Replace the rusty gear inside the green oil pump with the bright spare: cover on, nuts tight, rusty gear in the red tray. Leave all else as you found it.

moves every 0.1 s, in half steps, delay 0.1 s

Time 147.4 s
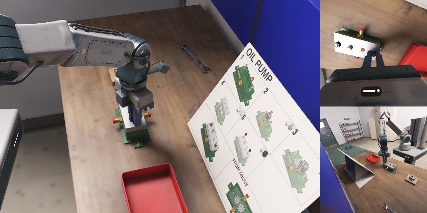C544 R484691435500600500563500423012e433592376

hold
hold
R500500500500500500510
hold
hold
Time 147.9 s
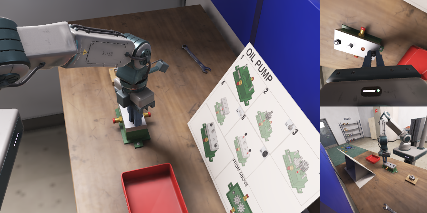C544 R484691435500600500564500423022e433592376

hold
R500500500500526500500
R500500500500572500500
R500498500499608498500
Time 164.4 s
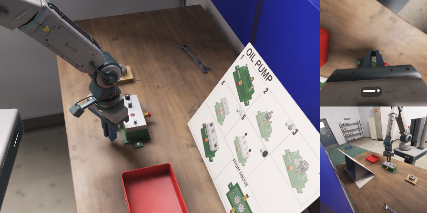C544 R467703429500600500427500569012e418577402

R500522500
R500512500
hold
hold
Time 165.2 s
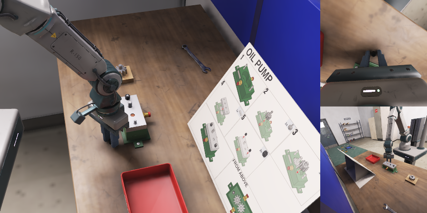C544 R467706429500600500427500569022e420578403

R500492500500514500500
R500480500500540500500
R500464500500570500500
R500450500499594498500e458478511
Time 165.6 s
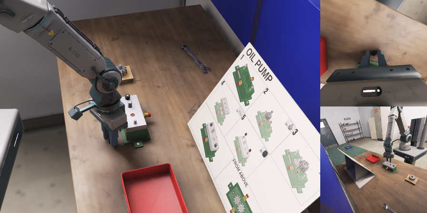C544 R467703429500600500447500585022e417576404

R501444502499608498500
R502446503500614500500
R504450512500614500500
R509448523500614500500
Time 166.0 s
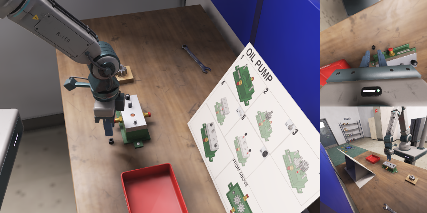C544 R468692430500600500523500597022e408572407

R513450535500612500500
R517458547500612500500
R520468555499614498500
R521476559499614498500
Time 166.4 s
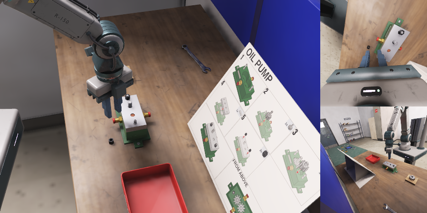C544 R471683439500600500586500551022e405572413

R521484562500614500500
R522494563500614500500
R524502562499614498500
R520510557499614498500
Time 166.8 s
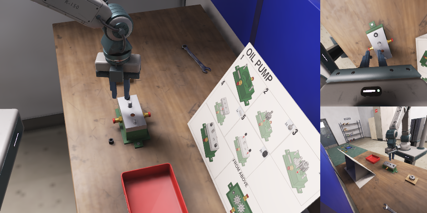C544 R475681452500600500596500474022e408574421

R516514545499610498500
R510518530499604498500
R506518518500594500500e495514554
R503514508502576499500e476518578
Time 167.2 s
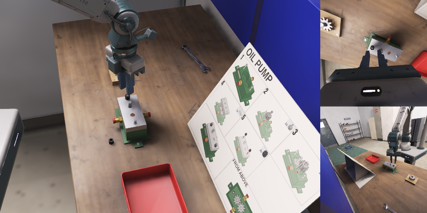C544 R478684459499600500554500416022e410578431

R501510504499558498500e461526596
R500506503499540498500e465526583
R503500500500522497500
hold
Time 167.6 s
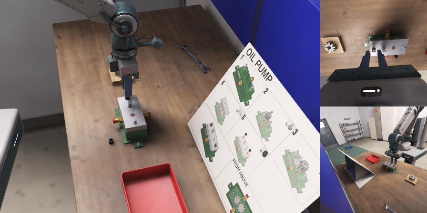C544 R478686460500600500525500403022e403582446

R500500497500500500500
hold
R500506500e499506508
R499516496e501510514
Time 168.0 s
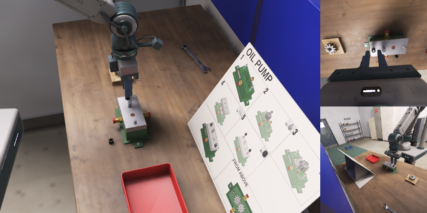C544 R478686460500600500525500403022e403582446

R498526497e503514520
R499532498e503518528
R500528500e502518526
Re502512516
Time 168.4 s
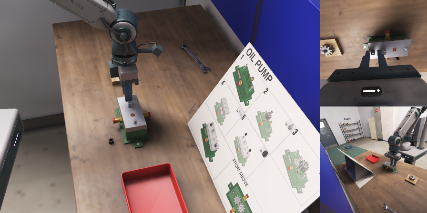C544 R478692460500600500525500403022e404586451

hold
hold
R500500500500500500478
hold
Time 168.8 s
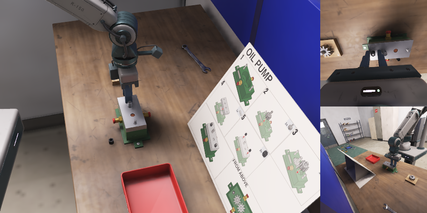C544 R478692460500600500525500403015e404586452

hold
hold
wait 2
R499500498500452500500
R500500500500402500500
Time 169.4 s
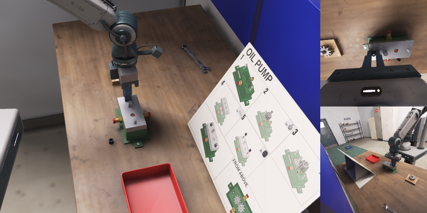C544 R478692460500600500536500407013e404586451

R500500500501378502500
R500500500501378502500
R500500500501378502500
R500500500501378502500
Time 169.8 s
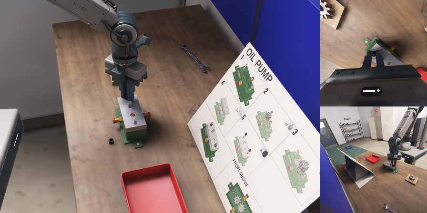C544 R478692460500600500594500466012e408583443

R500500500501378502500
R500500500501378502500
R499500498501378502500
R499500498501378502500
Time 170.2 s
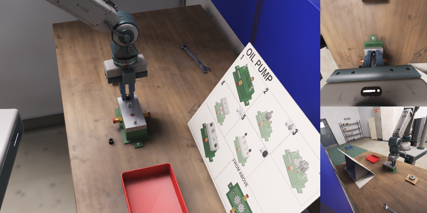C544 R478692460500600500587500550012e411581436

R499500498501376502500
R499500498500376503500
R499500498498378501500
R499500498501378502500
